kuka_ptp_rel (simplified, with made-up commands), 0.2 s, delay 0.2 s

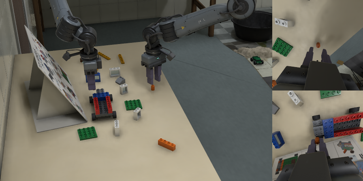R joints 21 20 -62 86 -70 -60 -5, 297 -65 75, 0 0 -100, 74 68 0, 14. L joints -7 36 -71 108 -13 -71 -21, 95 104 55, 0 0 -100, -95 30 0, 29. Torso joints 698. Base. Camera 1465 940 925, -72 -49 -50, -55 84 -3

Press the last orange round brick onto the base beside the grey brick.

R: PTP_REL {A1 0.13, A2 -0.05, A3 -0.99, A4 -1.08, A5 2.30, A6 0.58, A7 -1.59}
R: GRIP(0.0)
L: PTP_REL {A1 1.24, A2 -0.63, A3 -2.13, A4 -2.42, A5 2.26, A6 1.62, A7 -0.49}
L: GRIP(0.4)
